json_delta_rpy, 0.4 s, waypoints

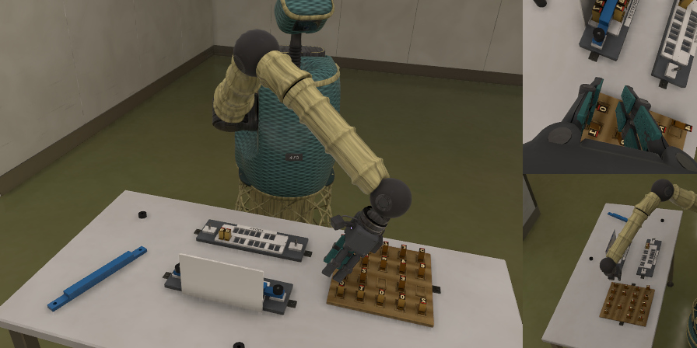R 770 45 972, -10 -41 -91, -97 24 0, 34. Base. Camera 1622 -180 1703, -87 4 -49, 3 100 2

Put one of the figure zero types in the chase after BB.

{"arm": {"position": {"x": 3.6, "y": 5.3, "z": -6.2}, "rotation": {"roll": 0.3, "pitch": -0.3, "yaw": -3.6}}, "base": {"forward": 0.1, "left": 0.0, "turn_left": 0.0}}
